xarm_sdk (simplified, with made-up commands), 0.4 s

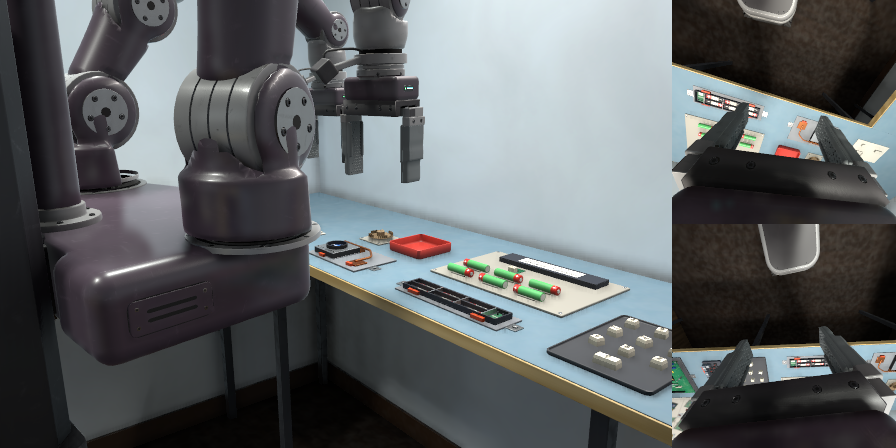R 334 -103 306, 0 0 -100, 0 100 0, 94. L 503 187 287, 0 0 -100, 0 100 0, 94. Base. Camera -255 -650 431, 66 71 -24, 73 -68 -3
right.set_servo_cartesian([334.4, -102.5, 306.2, 180.0, -0.1, -180.0])
right.set_gripper_position(850)
left.set_servo_cartesian([503.0, 187.2, 287.2, -180.0, -0.1, 180.0])
left.set_gripper_position(850)
base.move(0.0, 0.0, 0.0)

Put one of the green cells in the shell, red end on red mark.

right.set_servo_cartesian([335.1, -102.1, 306.0, 180.0, -0.1, -180.0])
left.set_servo_cartesian([503.7, 187.6, 286.7, -180.0, -0.1, 180.0])
base.move(114.9, 52.9, -3.1)
